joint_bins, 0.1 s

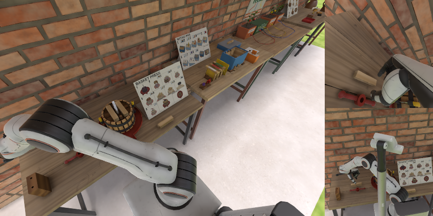R joints -42 48 82 -66 64 62, 632 327 105, -13 -32 -94, 97 -23 -5, 34, tips 21 28 177, 21 105 178, 9 61 105, -14 57 93, -30 55 84. Torso joints 581. Base. Camera 2 111 862, 50 -39 -77, -62 -79 0

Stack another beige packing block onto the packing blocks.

126 131 126 122 126 124 64 128 128 128 128 128 128 128 128 128 128 128 128 128 128 128 128 128 128 128
